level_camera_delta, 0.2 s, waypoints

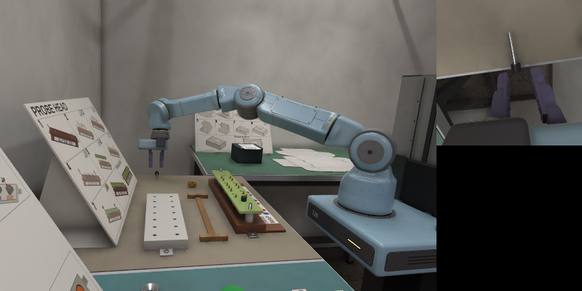R -193 266 1035, 7 96 -28, -97 -1 -25, 25. Base. Camera 306, 1 17 98, 100 -7 0

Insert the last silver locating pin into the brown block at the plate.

R500503500500500500500 B500500500
